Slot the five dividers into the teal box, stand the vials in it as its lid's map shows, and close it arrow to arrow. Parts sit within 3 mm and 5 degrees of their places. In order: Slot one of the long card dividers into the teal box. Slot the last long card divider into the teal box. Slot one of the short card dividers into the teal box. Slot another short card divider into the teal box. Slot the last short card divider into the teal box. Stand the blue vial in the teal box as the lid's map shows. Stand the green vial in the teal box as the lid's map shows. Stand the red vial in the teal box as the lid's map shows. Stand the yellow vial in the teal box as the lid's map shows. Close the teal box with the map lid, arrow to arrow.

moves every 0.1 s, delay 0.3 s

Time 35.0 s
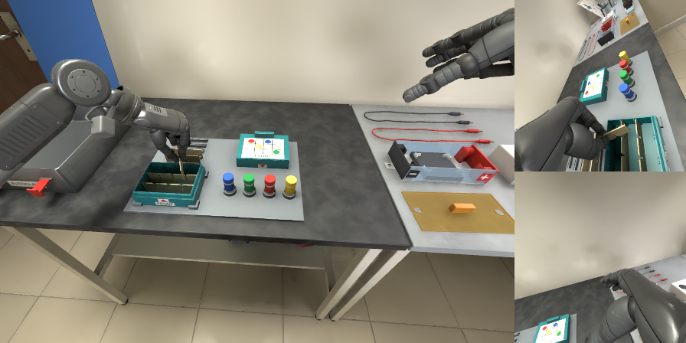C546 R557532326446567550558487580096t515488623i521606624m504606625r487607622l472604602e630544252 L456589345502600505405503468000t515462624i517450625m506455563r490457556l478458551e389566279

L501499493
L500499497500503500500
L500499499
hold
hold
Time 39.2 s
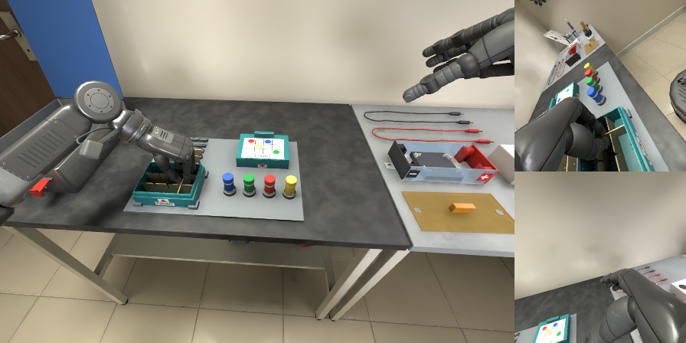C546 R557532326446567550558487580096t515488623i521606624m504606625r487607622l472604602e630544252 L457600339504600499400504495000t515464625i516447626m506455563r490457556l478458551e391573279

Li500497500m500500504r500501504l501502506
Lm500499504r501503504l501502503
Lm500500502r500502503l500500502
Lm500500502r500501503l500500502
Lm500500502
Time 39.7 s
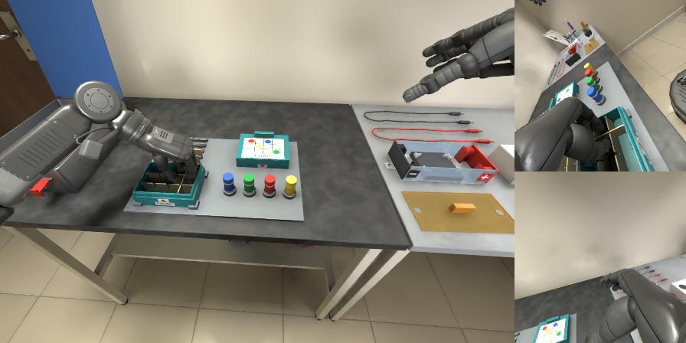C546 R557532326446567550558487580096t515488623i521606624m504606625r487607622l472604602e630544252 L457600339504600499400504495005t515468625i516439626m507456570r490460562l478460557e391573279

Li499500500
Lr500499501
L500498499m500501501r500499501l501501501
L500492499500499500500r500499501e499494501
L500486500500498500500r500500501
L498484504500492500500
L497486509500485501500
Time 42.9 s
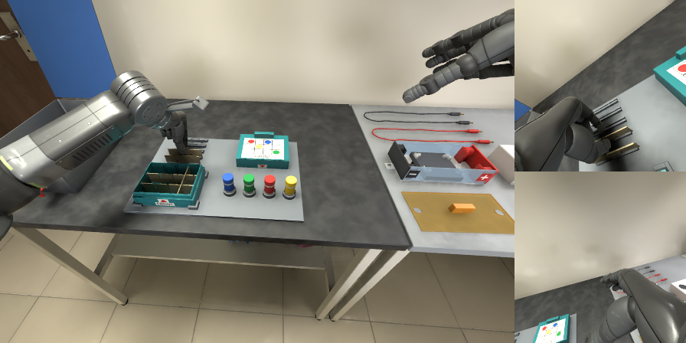C546 R557533326446567550558487580096t515488623i521606624m504606625r487607622l472604602e630544251 L451600369500600500506500400005t515468625i515439626m507457574r490460566l479461560e398566287

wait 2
Lt500494500i501506500
hold
Lt500494500i501507500
Lt500495500i501506500
L499496499t500495499
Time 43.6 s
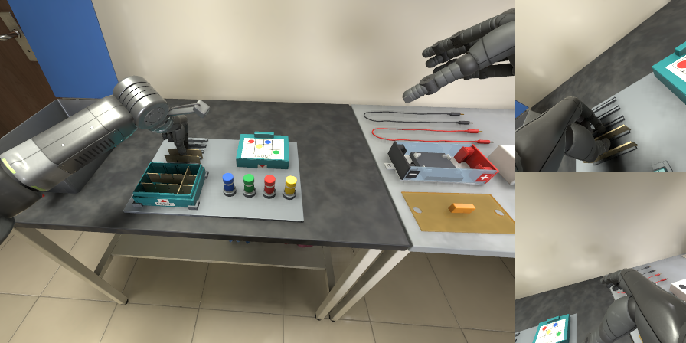C546 R557532326446567550558487580096t515488623i521606624m504606625r487607622l472604602e630544251 L451601369500600500506500400000t515464625i516443626m507457574r490460566l479461560e398566287

L499491499t500496498i500505498r500500499l500500499
L499482499t501491497i501508497m500500497r500500497l500500497
L500472499t501491496i501507497l501500497
L500470499i501505498m500500497r500500497
L500476499t501490497i501504498m500500497r500500497l501499497
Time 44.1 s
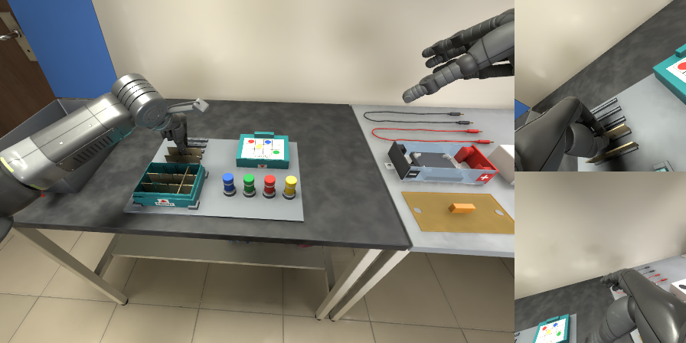C546 R557533326446567550558487580096t515488623i521606624m504606625r487607622l472604602e630544251 L450596369500600500506500400000t515462625i517450625m507457572r490460564l479461558e398565287

L500485499m500500497
Lm500500497r500500497l500500498
Lm500500497r500499497l500500498
hold
Lm500500497r500499498l500499498
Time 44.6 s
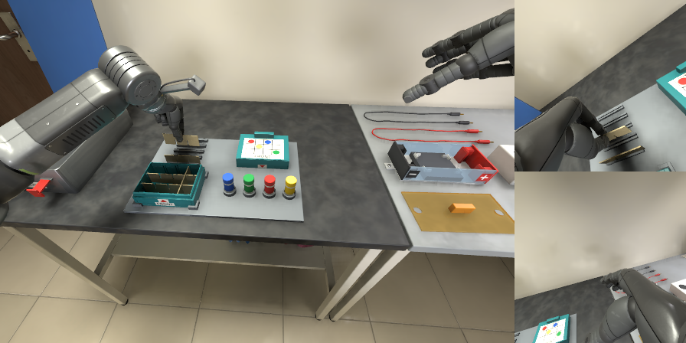C546 R557533326446567550558487580096t515488623i521606624m504606625r487607622l472604602e630544251 L451588369500600500506500400000t515462625i517450625m507457568r490460560l479460555e399561288

L499499499500501500500
L499499496501504500500
L499499493501509500500i500503498m500499498r499499499l500499499
L499499487501518500500
L498499482501526500500e480502485
L498499478501532500500t502490496m500499500r500499499e477502482
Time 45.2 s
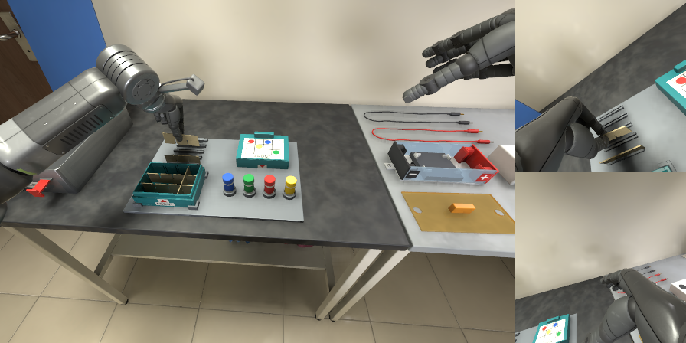C546 R557533326446567550558487580096t515488623i521606624m504606625r487607622l472604602e630544251 L451588367500600500500500400000t515462625i517450625m507456564r490459557l478459552e398562287

L498499476502534500500
L499500476502535500500
L498500476501535500500
L499499475501536500500
L499499475501536500500
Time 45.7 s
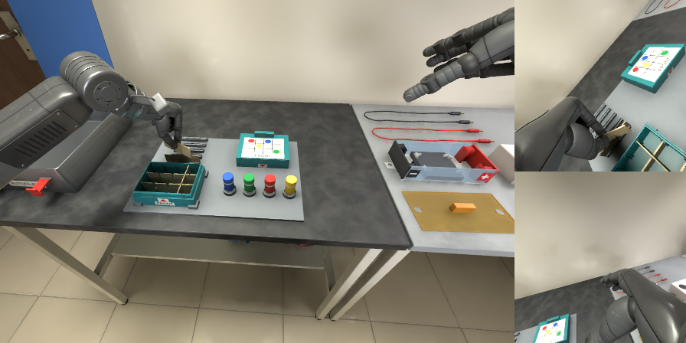C546 R557532326446567550558487580096t515488623i521606624m504606625r487607622l472604602e630544251 L450588358500600503451503413000t515462624i517450625m507455563r490458556l478459551e388563279

L499499476501536500500
L498500476501535500500
L498500478501533500500
L498499479501531500500
L499499484501524500500e503499503
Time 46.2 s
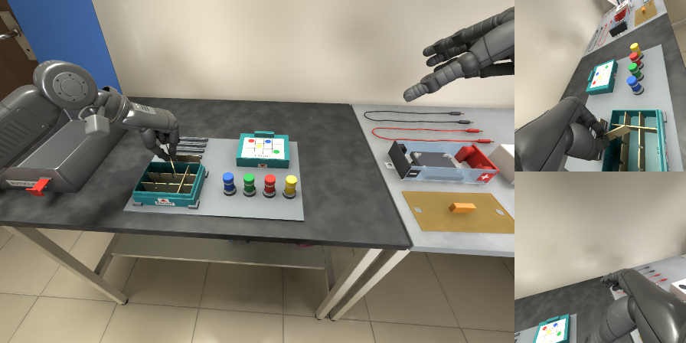C546 R557532326446567550558487580096t515488623i521606624m504606625r487607622l472604602e630544252 L450588346502600504410504456000t515462624i517450625m507455563r490458556l478459551e385566275

L500499489501516500500
L500499494500508500500
hold
hold
hold
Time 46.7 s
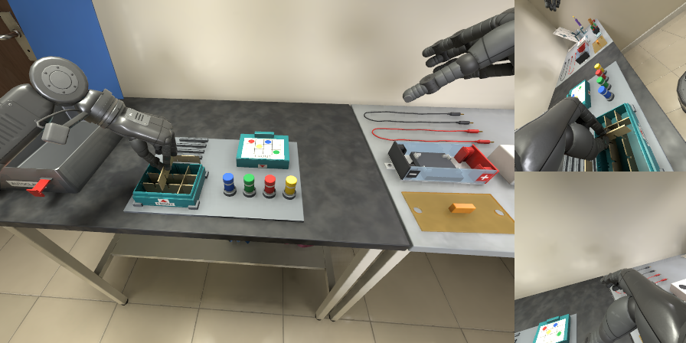C546 R557532326446567550558487580096t515488623i521606624m504606625r487607622l472604602e630544252 L449589340504600505401504490000t515462624i517450625m507455563r490458556l478459551e386566276

hold
L500499499501502500500
L500500499501503499500
hold
L500501499
L500502499
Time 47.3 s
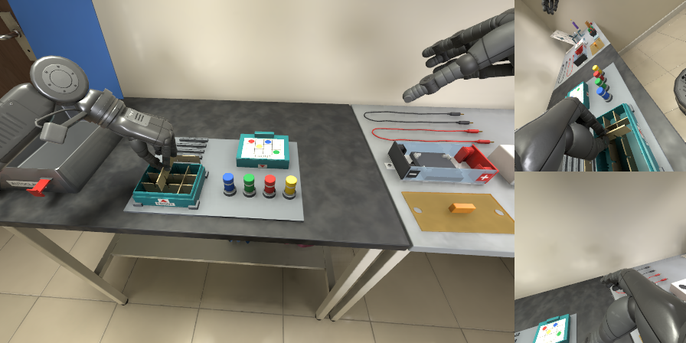C546 R557532326446567550558487580096t515488623i521606624m504606625r487607622l472604602e630544252 L449589340504600505400505493000t515462624i517450625m507455563r490458556l478459551e386567276

L500503498
L500503498
L500501497500501500500
L500502498498501500500
L500503500496500500500
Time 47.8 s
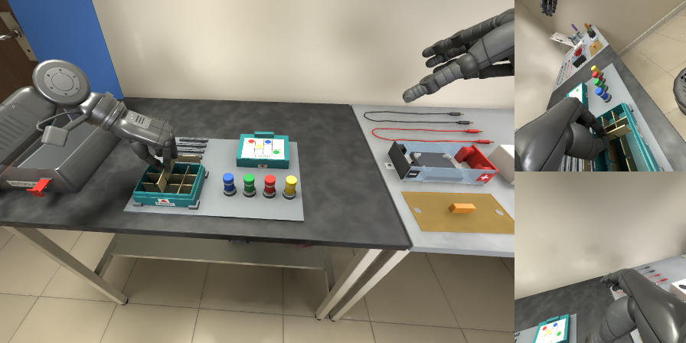C546 R557532326446567550558487580096t515488623i521606624m504606625r487607622l472604602e630544252 L450590339505600505400505493000t515462624i517450625m507455563r490458556l478459551e386567276

L500505502495500500500
L500506502496500501500
hold
L500501499
hold
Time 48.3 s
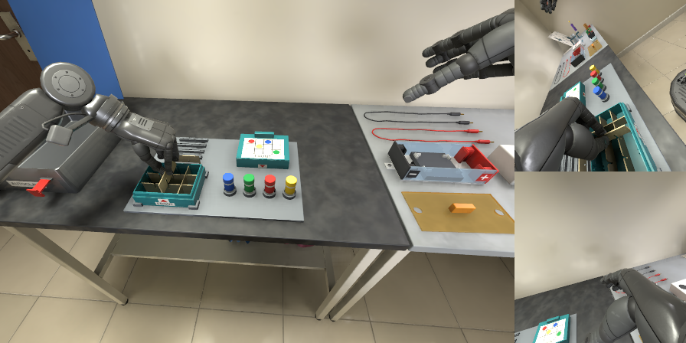C546 R557532326446567550558487580096t515488623i521606624m504606625r487607622l472604602e630544251 L450593340504600499400504494000t515462624i517450625m507455563r490458556l478459551e387568277

hold
hold
L500503499
L500507499
L499511499
L499512499
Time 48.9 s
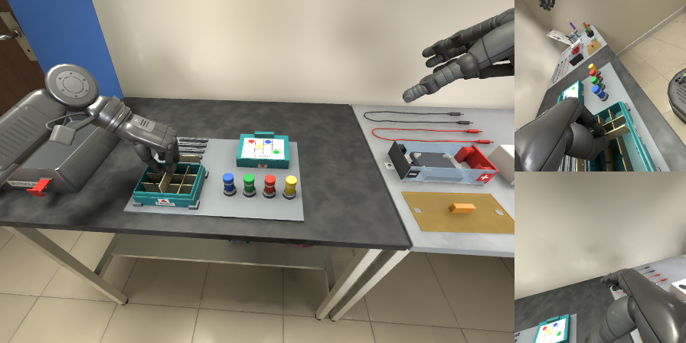C546 R557532326446567550558487580096t515488623i521606624m504606625r487607622l472604602e630544252 L450593340504600499400504494000t515462624i517450625m507455563r490458556l478459551e388568278

L500512499
L500510499
hold
hold
L500499499
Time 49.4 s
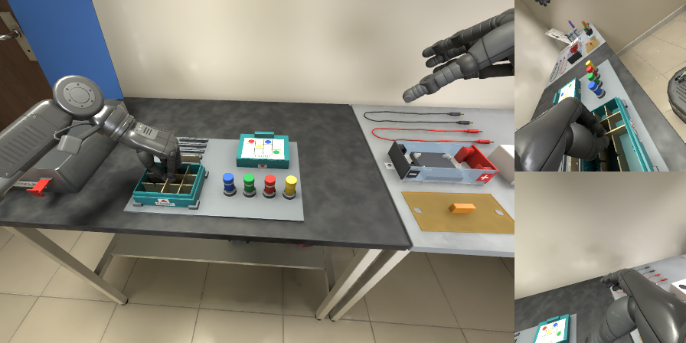C546 R557532326446567550558487580096t515488623i521606624m504606625r487607622l472604602e630544252 L450599340504600499400504494000t515462624i517450625m507455563r490458556l478459551e387571277

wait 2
Lt501494499i500501500
Lt500501500i500499500
hold
L500500500t500502499i500499500
Lt500502500i499497501
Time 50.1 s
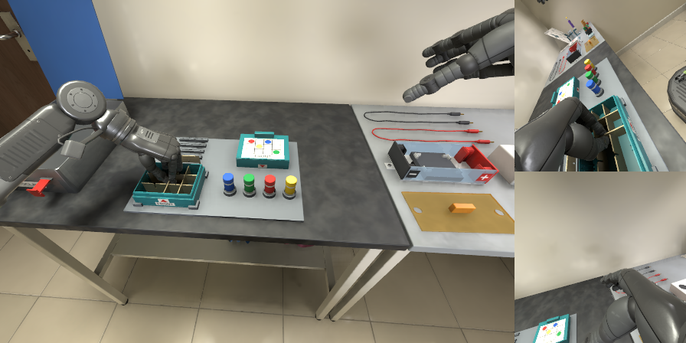C546 R557532326446567550558487580096t515488623i521606624m504606625r487607622l472604602e630544252 L450600340504600499400504494000t515462624i517449625m507455563r490458556l478459551e387571277

Lt500502500i499496501
L499499499t500507500i498486501m500501504r500500503l500501501
Lt500505500i498488500m500501506r500501504l501502505
Lt500502500i499493499m500500506r500503504
Lt500498500m500499504r500501505l500501503
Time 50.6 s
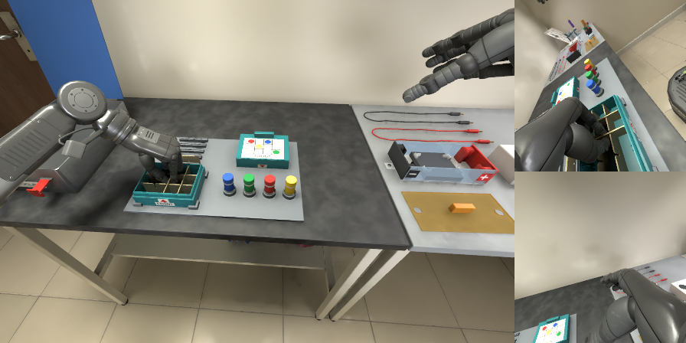C546 R557532326446567550558487580096t515488623i521606624m504606625r487607622l472604602e630544252 L450600340504600499400504494000t515466624i516448626m507455563r490458556l478459551e387571277

Lt500497500m500500502r500500504l500500502
Lm499500502r500499503l500500502
Lm499500502r500500502
Lm500500502r500500502l500500502
Li500501500m500500502
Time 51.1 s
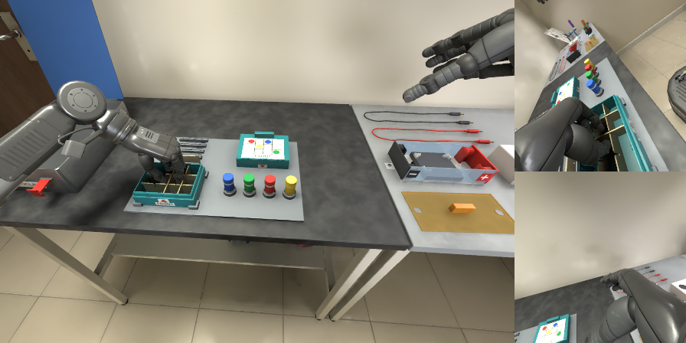C546 R557532326446567550558487580096t515488623i521606624m504606625r487607622l472604602e630544252 L450600340504600499400504494006t515468624i515439625m506455571r490459564l478461557e387571277

Lr500500501l501500501
L500496499m500501501l501500501
L500490499500499500500m500501501
L500485501500495500500
L500484505500489500500
L500486509500481500500
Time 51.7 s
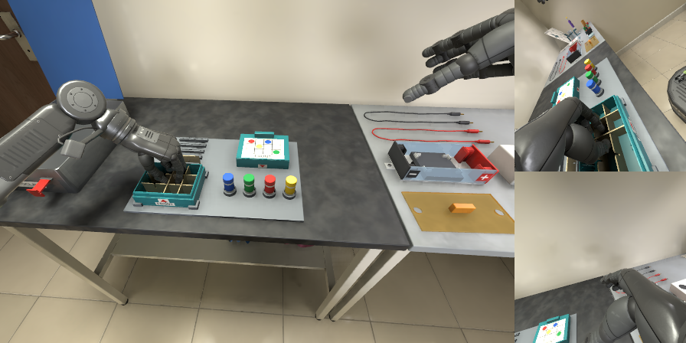C546 R557532326446567550558487580096t515488623i521606624m504606625r487607622l472604602e630544252 L450599340504600499400504493005t515468624i515439625m506456574r490459566l479461560e387571277

L500490513500473500500e493492495
L500492515500468501500
L500495516500466501500
L500497516500465501500
L500498516500464500500
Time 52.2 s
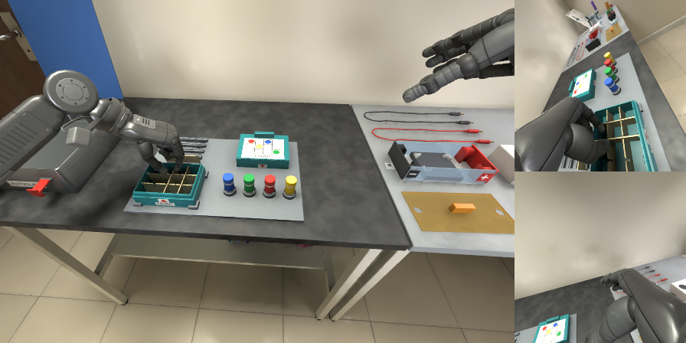C546 R557532326446567550558487580096t515488623i521606624m504606625r487607622l472604602e630544252 L450593345503600500409503460005t515468624i515439625m506456574r490459566l479461560e385567275

L501498516500465500500
L501499516499465500500
L501499517499465501500
L501500517499465501500e513494514
L501501516500466501500
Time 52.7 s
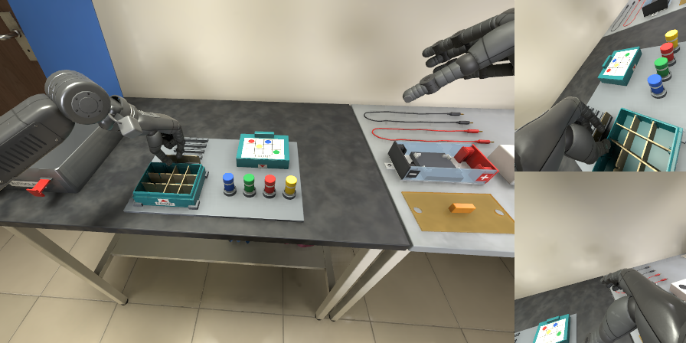C546 R558532326446567550558487580096t515488623i521606624m504606625r487607622l472604602e630544252 L450593353502600500447502415005t515468624i515439625m506456574r490459566l479461560e386565276

L501503514500468501500
L500504511500474501500
L500505508500483500500
L500504504500491500500
hold
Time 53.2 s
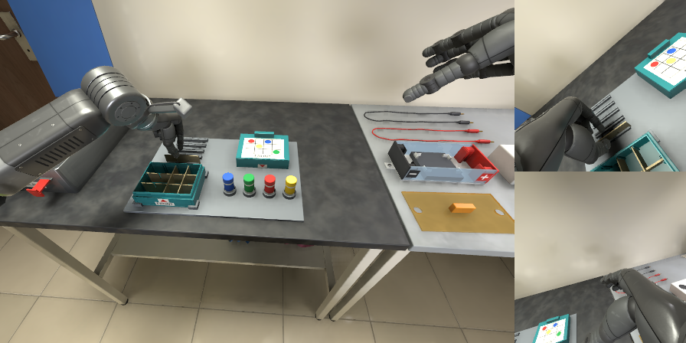C546 R557532326446567550558487580096t515488623i521606624m504606625r487607622l472604602e630544251 L450594361500600500501500400005t515468624i515440625m506456574r490459566l479461560e393564283

L499500499
hold
hold
L500504499
L500510499
